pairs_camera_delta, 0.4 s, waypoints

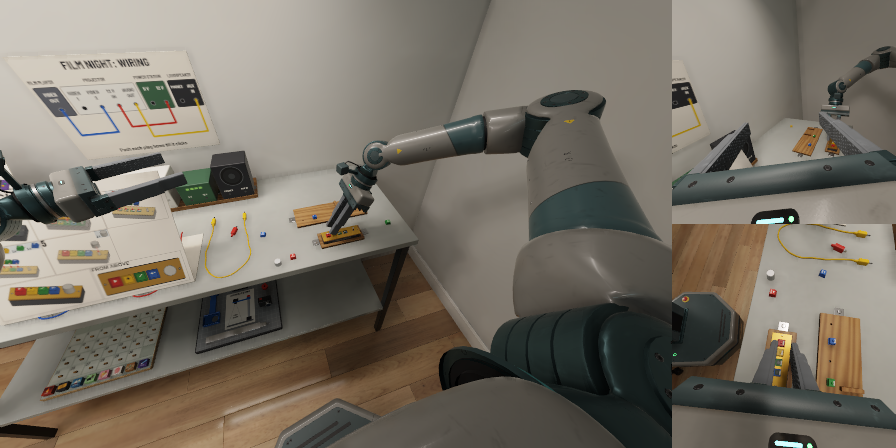R -11 10 709, -47 73 49, -29 -66 69, 23. L -367 -120 486, 68 -45 58, 73 45 -51, 128. Camera 547, 0 -72 -69

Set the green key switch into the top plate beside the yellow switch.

R: position x=+7 y=-64 z=+49 rotation rx=+1.8 ry=+3.2 rz=-3.7 | L: position x=+1 y=+0 z=-2 rotation rx=+0.1 ry=+0.0 rz=+0.0
